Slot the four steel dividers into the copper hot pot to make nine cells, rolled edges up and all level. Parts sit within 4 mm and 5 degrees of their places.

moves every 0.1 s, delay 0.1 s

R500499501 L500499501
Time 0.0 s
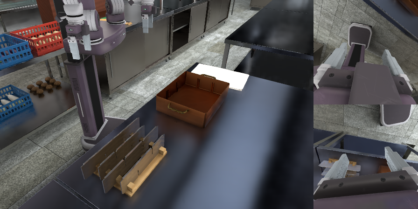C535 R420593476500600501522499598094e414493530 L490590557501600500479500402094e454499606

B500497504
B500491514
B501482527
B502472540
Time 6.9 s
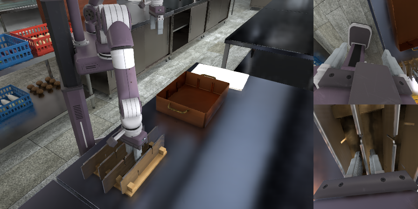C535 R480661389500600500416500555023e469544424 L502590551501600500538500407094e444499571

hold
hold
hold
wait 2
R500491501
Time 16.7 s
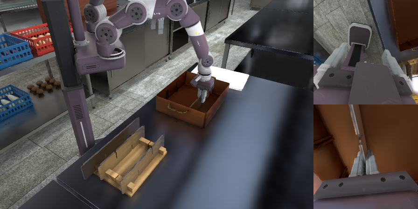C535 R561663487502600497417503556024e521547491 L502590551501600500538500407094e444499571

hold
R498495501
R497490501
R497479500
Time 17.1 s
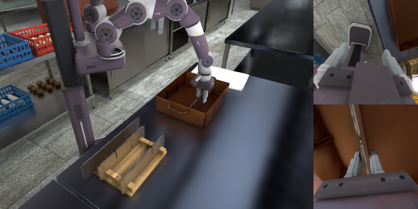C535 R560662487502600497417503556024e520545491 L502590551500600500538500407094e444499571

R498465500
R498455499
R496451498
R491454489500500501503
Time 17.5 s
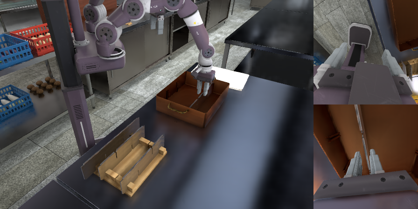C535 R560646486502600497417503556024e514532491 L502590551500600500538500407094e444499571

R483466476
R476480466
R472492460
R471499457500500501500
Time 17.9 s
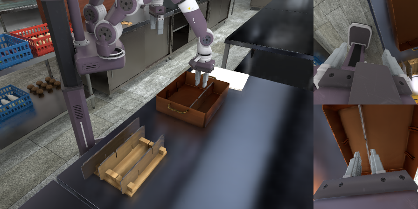C535 R552634475502600497417503556027e506522483 L502590551500600500538500407094e444499571

R471501458
R471502458
R470502457500500501503
R470502457
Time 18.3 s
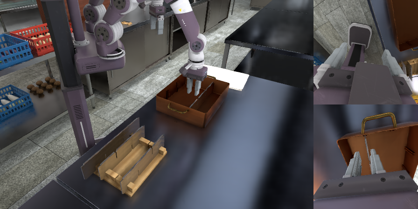C535 R540635456501600498417502556027e500521471 L502590551500600500538500407094e444499571

R470502457
R470502457
R470502457
R470502457
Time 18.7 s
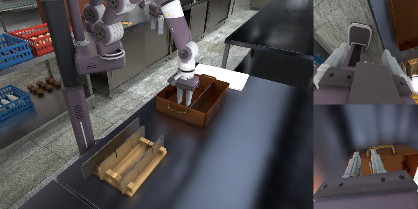C535 R527636437501600499417501556030e493521460 L502590551500600500538500407094e444499571

R470502457500500501500
R470502457
R470502457
R470502458499500501503
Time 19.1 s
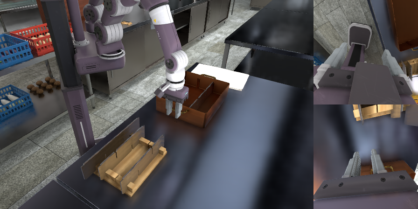C535 R515637419500600500417500555030e486523448 L502590551500600500538500407094e444499571

R470502457
R470502457
R471502457500500501500
R471502458
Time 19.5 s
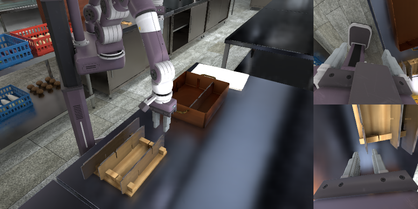C535 R504638402500600500417500555033e480527441 L502590551501600500538500407094e444499571

R473502460
R477501467
R483500477
R490500487
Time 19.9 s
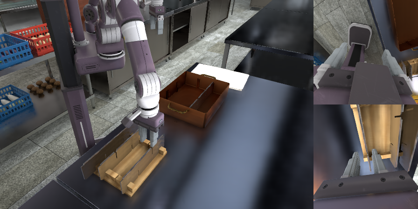C535 R492639384499600500417499555033e472534431 L502590551501600500538500407094e444499571

R496500495
hold
hold
hold
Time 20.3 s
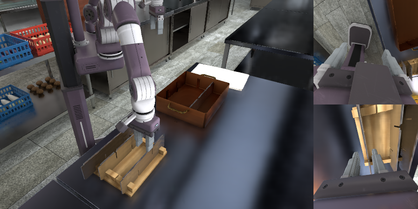C535 R490639382499600500417499555033e472535430 L502590551501600500538500407094e444499571

hold
hold
R500499501
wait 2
R500505501500500500497
R499513501500500499494
R499519501
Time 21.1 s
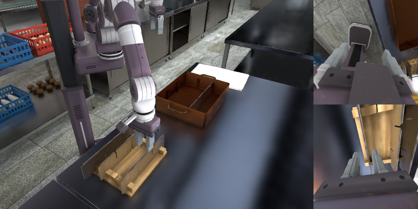C535 R491641382499600500417499555027e472537429 L502590551501600500538500407094e444499571

R500523501
R500522501
R499521501500500500496
R499520501
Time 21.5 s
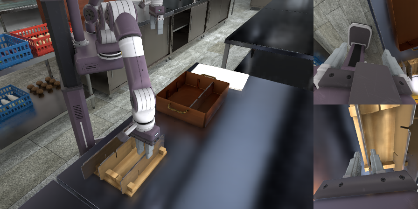C535 R491651382500600500417500555023e473544426 L502590551501600500538500407094e444499571

R500519500
R500517501
R499513501
R499507501
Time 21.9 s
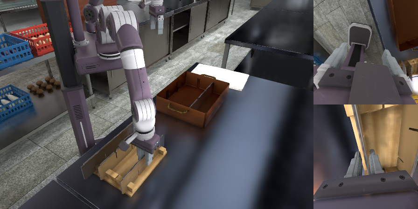C535 R491660382500600500417500555023e474550425 L502590551501600500538500407094e444499571

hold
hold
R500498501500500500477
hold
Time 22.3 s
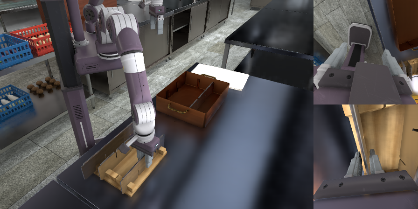C535 R490661382500600500417500555020e474551424 L502590551501600500538500407094e444499571

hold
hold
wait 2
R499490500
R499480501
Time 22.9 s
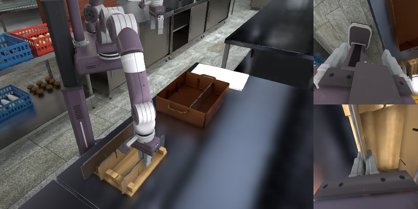C535 R491660382500600500417500555010e474550425 L502590551501600500538500407094e444499571

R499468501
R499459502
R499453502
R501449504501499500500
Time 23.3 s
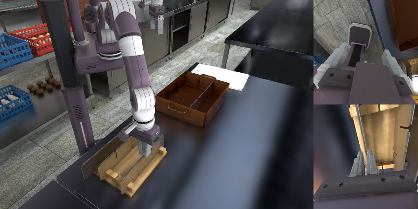C535 R490643382500600499417500555000e472537429 L502590551501600500538500407094e444499571

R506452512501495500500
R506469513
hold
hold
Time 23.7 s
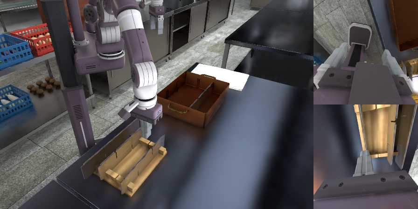C535 R492630385500600500414500552000e472528435 L502590552501600500538500407094e444499571

R499501500500500500532
R498505499
R497513497500501500521
R496523494500502500500
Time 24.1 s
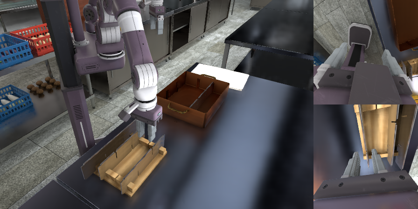C535 R492633384500600500415500552031e472530433 L502590551501600500538500407094e444499571

R496531492500503500500
R496532493
R497530495499502500497
R498525498
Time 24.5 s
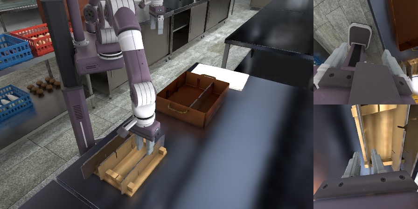C535 R491646381500600501416499555028e472538429 L502590551501600500538500407094e444499571

R498521500
R499521501
R500520500500500499496
R500518501
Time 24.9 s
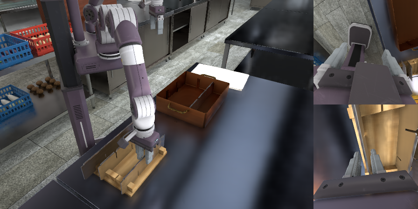C535 R490657381500600500417500555024e473548425 L502590551501600500538500407094e444499571

R499515501
R499508501
hold
hold
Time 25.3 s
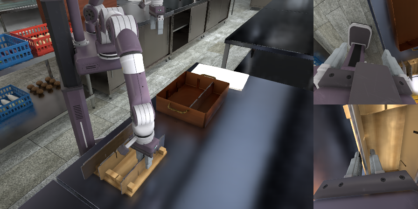C535 R490661381500600500417500556024e474551424 L502590551501600500538500407094e444499571

R499499501500500500476
hold
hold
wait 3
R500490501
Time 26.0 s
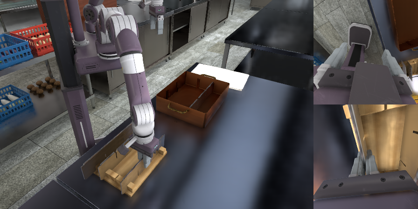C535 R490661381500600501417500555010e474551424 L502590551501600500538500407094e444499571

R500480501
R500467500
R499458501
R499448502
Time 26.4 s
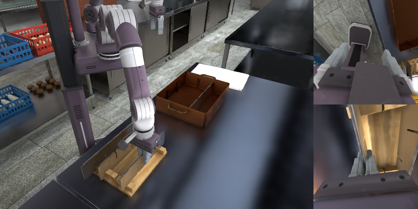C535 R490652381500600500417500556010e472542427 L502590551501600500538500407094e444499571

R501445504500499500500
R506448512500495500500
R512455523500491501500
R519471536500488501500
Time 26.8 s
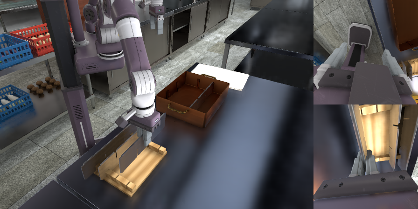C535 R492630384500600500414500551010e472526436 L502590551501600500538500407094e444499571

R524485544500485500500
R525494548501483500500
R526497549501482500500
R526499549501482499500
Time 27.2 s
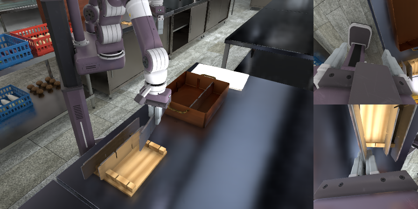C535 R503625403499600499405500530010e477518448 L502590551500600500538500407094e444499571

R525499549501483499500
R525499550501483500500
R526498549500482500500
R526499549500482499500
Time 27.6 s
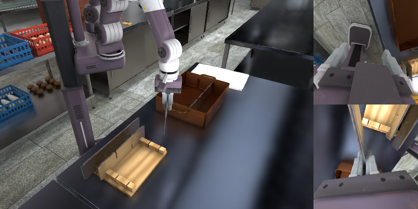C535 R514625424500600499400500504010e484514459 L502590551501600500538500407094e444499571

R525499548501483500500
R525499549501483500500
R526499549501482499500
R526499549501482499500
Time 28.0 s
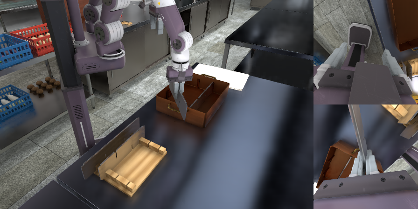C535 R526626445500600499403499477010e490513470 L502590551500600500538500407094e444499571

R525499549501483500500
R525498549501483500500
R525498548501483499500
R524499548501483499500
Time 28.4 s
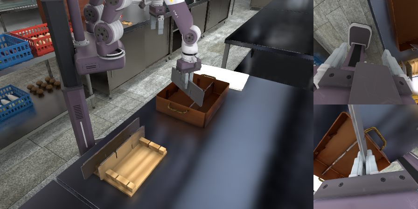C535 R538626466500600499412499453010e496514481 L502590551500600500538500407094e444499571

R525499549500482499500
R526499549500482500500
R525498549501483500500
R524498547501483499500
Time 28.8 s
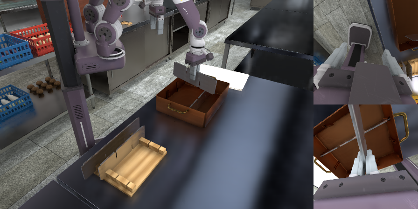C535 R549627486499600499427499431010e503518492 L502590551501600500538500407094e444499571

R523499544501484499500
R517498534501488499500
R510498522500493499500
R505498512500496499500
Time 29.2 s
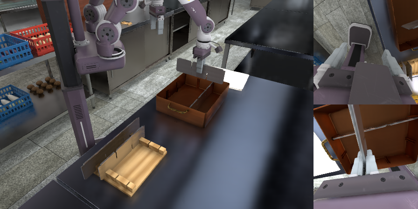C535 R558627503500600500443500418010e507522500 L502590552500600500538500407094e444499571

hold
hold
hold
R499503501500500498500
